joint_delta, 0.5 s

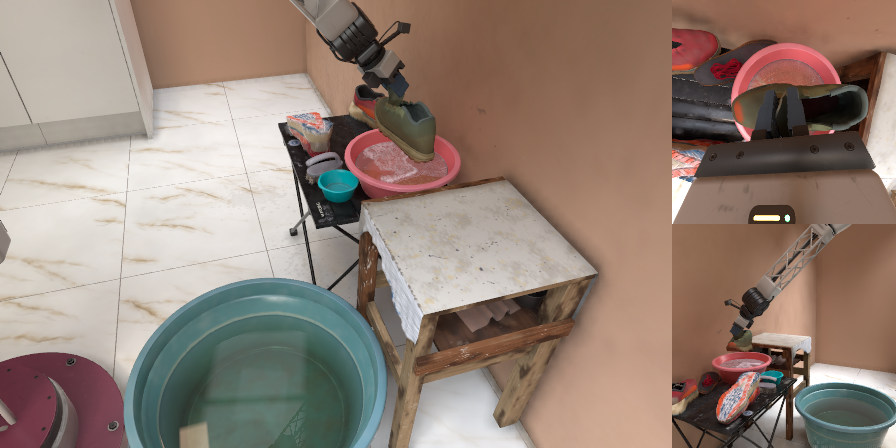R joints -65 31 46 58 110 -16 60, 540 976 254, 50 43 -75, 84 -45 31, 12. Camera 927 -58 746, -36 67 -65, 88 48 1

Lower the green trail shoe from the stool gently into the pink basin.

R501499575434456516563488
